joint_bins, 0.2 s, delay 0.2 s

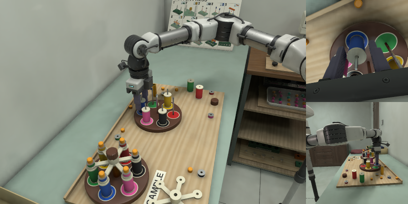R joints 30 95 -90 90 -85 90 -121, 781 142 68, 0 1 -100, 0 -100 -1, 42. Torso joints 523. Base. Camera 406 742 576, 39 -71 -58, -89 -45 -5

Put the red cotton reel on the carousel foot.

129 136 135 128 136 135 128 104 128 128 128 128
